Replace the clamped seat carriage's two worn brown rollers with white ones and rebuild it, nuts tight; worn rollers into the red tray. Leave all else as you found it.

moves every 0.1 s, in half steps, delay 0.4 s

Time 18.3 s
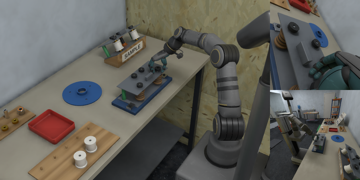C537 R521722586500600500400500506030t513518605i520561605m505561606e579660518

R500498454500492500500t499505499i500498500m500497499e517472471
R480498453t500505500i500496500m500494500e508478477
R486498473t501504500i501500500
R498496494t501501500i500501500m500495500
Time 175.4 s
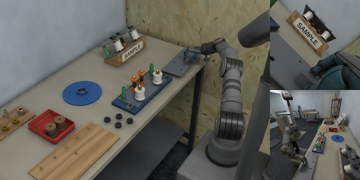C537 R567740638471593521424464555010t513527604i521549606m506550605e595690540

R498460497
R490434490
R485414481
R471400469501500502500
R462396456
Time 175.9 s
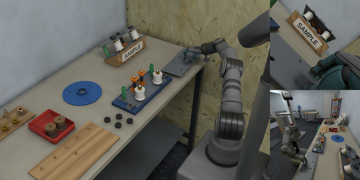C537 R567739638471593521424464555010t513527604i521549606m506550605e595690539

R448400443
R440408432499500503500
R432420423
R429430418501500504500
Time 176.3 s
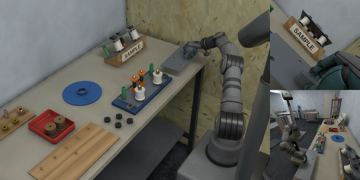C537 R565729636471593521424464555010t513527604i521549606m506550605e594683537

R425442413
R423452410
R419460408
R418468406499500503500
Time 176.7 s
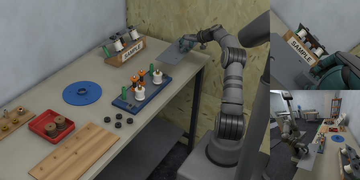C537 R556715627470593521425463555010t513527604i521549606m506550605e592669527

R417476404
R416484403
R416492403499498503500
R416498403
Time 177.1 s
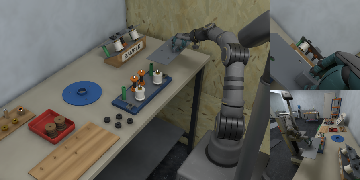C537 R545707614469593522425462555010t513527604i521549606m506550605e588658515

R417508404
R418518406501500502500t504517494
R422530413
R431540421501500502500
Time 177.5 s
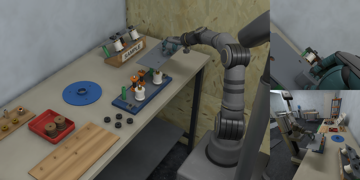C537 R532704599468592522426461555010t513527604i521549606m506550605e584652503

R447546437
R464548455
R479540473
R489530488
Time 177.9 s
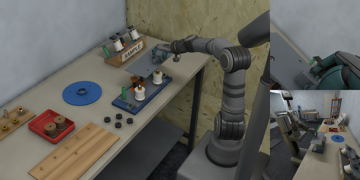C537 R519706585467592522426461555010t513527604i521549606m506550605e581649493

R495518496
hold
R500502500
hold
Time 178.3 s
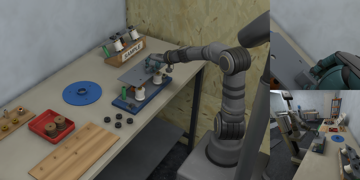C537 R512713577467592522426460554010t514527604i521549606m506550605e580648491

hold
hold
R500498500501498502500
R502500499
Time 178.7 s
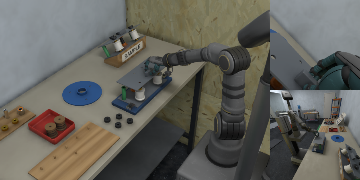C537 R511716576467592522426460554010t514527604i521549606m506550605e580648492

R503500501504498502500t502517494
R503500501
R501502502503498501500
R500506500
R500510500
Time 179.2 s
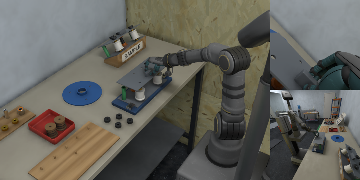C537 R511716576466592522426460554010t514527604i521549606m506550605e580649492

R500512500
hold
hold
hold
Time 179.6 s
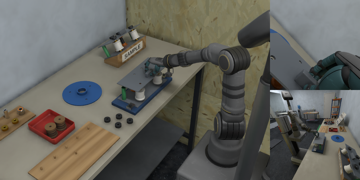C537 R511717576466591523425459553010t514527604i521549606m506550605e580649492

hold
R500492500
R500488500
R500482500
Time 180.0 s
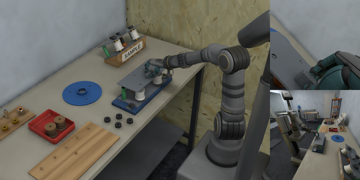C537 R511719576466591523425459553010t514527604i521549606m506550605e580649493

R500482500
R500484500
hold
hold
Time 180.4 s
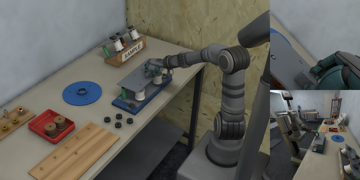C537 R511718576466591523425459553010t514527604i521549606m506550605e580649493

hold
hold
hold
R500500500
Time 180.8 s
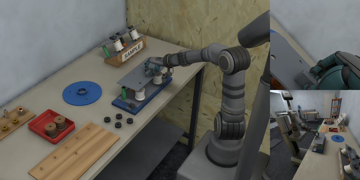C537 R511716576466591523425459553010t514527604i521549606m506550605e580649492

R500504500
R501508502
R501510502
R501512502
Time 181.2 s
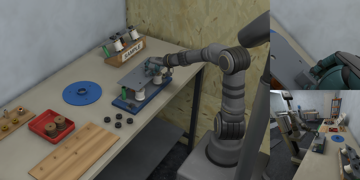C537 R511716576466591523425459552010t514527604i521549606m506550605e580648492

hold
hold
hold
Rt501516494
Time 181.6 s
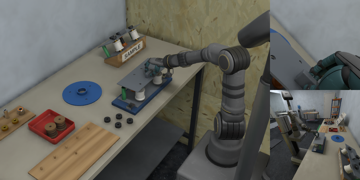C537 R511718576466591523425459553010t514527604i521549606m506550605e580649493

hold
hold
R500504500
R500510500
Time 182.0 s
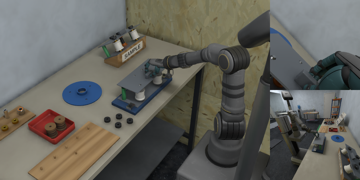C537 R511719576466591523425459553010t514527604i521549606m506550605e580649493

R499516498
R499518498
hold
R500506500
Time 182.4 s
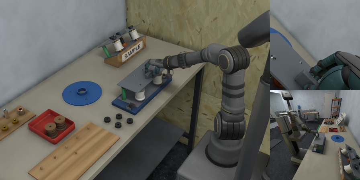C537 R511719576466591523425459553010t513527604i521549606m506550605e580649494

hold
hold
hold
R500500500t501508498i499495498m499496498
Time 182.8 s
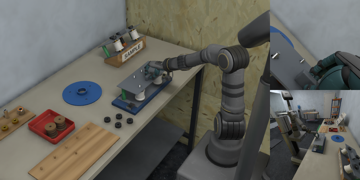C537 R511722576466591523425459553010t513527604i521549606m506550605e580649495

Rt500499500i500499500m500499500
Ri500501500m500501500
Rt500499500i500502500m500502500
Rt500498500i500502500m500503500
Rt500497500i500503500m500503500
Rt500491500i499511499m500509500
Rt500489500i499509499
Rt499489500
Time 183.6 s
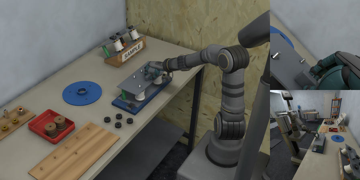C537 R511722576466591523425459552014t513525604i521551606m506552605e580649495

Rt499489501i500502500m499502500
R501488502t499490501
R500462500t499490501
R489442481499490496500t499487500i500504500m500504500
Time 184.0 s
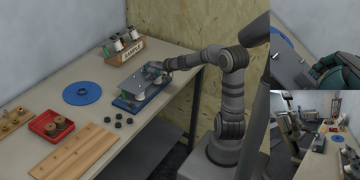C537 R511722576466591523426459552027t513520604i520560605m506560605e580649495

R471436444499474488500t500496500
R455452407499456481500t500503500
R443478379497444475500t501507500i500501500
R438506365497434471500
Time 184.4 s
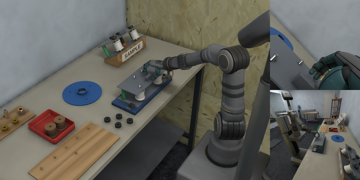C537 R511719576466591523425459552037t512511604i520561605m505561605e580649494

R436528362497426468500
R437546364498422465500
R438560368498420465500
R441576376497422468500
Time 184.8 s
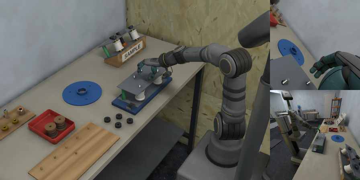C537 R504712562470594515412466535040t513512604i520565605m505565605e579648487

R446592387498426470500
R455602407499436474500e462530589
R466606433498448480500
R480586460499464484500
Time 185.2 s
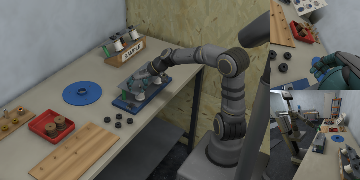C537 R495719541484599505401484497038t513514604i520565605m505565605e578648488

R488556479499478491500
hold
hold
hold
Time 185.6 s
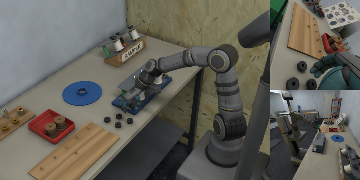C537 R489733528496600501406496467038t513514604i520565605m505565605e573652500

R501500502
hold
R501508502
R501522502
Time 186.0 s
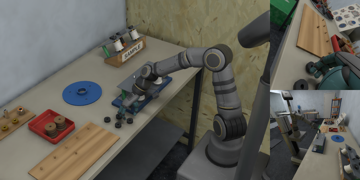C537 R487740525500600500409500458038t513514604i520565605m505565605e570655506

R501536502
R501542502
R501536502t500504500i500495500m500495500
hold
Rt500504500i500494500m500494500
R498504501t500504500i500494500m500494500
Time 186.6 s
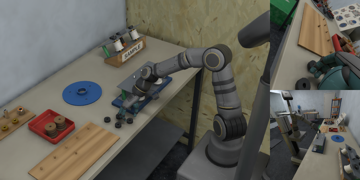C537 R488742525500600500409500458038t513514604i520565605m505565605e569655507

Ri500494500m500494500
Rt500504500i500494500m500494500
Rt500501500i500499500m500499500
Rt500507499i499497499m500498499
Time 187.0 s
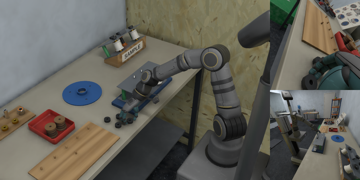C537 R488747525500600500409500458030t513517604i520560605m505560605e569657510

Rt501513497i499496498m500496497
Rt501515497i499494498m500494497
R501494502t501515496i499492498m500493497
R501486502t501514497
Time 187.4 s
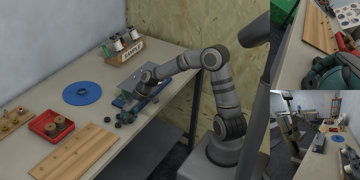C537 R487747525500600500409500458025t513517605i520556606m505556606e568657510

R500474500
R500462500
R500462500
hold
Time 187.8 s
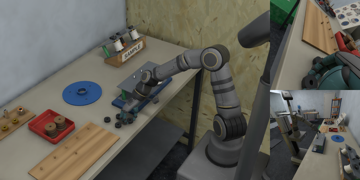C537 R487747525500600500409500458023t513520604i520555605m506556605e568657510

hold
hold
hold
hold
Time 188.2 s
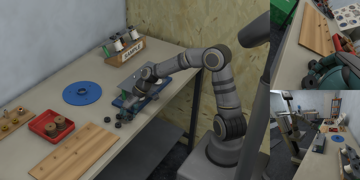C537 R487742525500600500409500458023t513519604i520555605m506556605e569655508

R502472506
R504442512499500498500
R511408534
R518390558
R529390587496502498500
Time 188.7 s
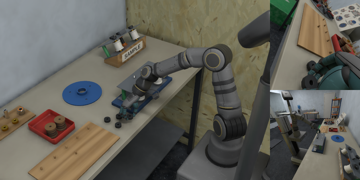C537 R488741525500600500409500458023t513519604i520555605m506556605e570655507

R538400610
R544424630496502498500
R546446636496500498500
R543478626
